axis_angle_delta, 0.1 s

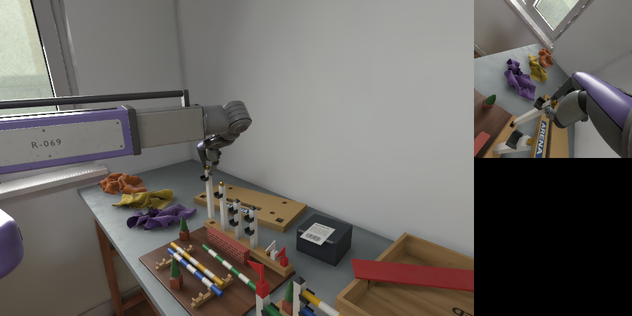R 629 -126 216, 13 14 -98, 18 97 16, 0, tips 15 38 120, 16 63 122, 7 33 78, -8 29 70, -16 30 60. Base. Camera 26 -688 512, 76 57 -30, 59 -81 -4

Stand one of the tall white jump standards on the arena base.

position: 0.0 0.0 0.5; rotation: 0.91 0.30 -0.27 0.1; thumb: 0.2 1.3 -0.5; index: 0.2 -1.2 -0.3; middle: 0.0 -0.1 -0.4; ring: 0.0 -0.1 -0.4; little: 0.0 0.0 -0.1
base: 0.0 0.0 0.0
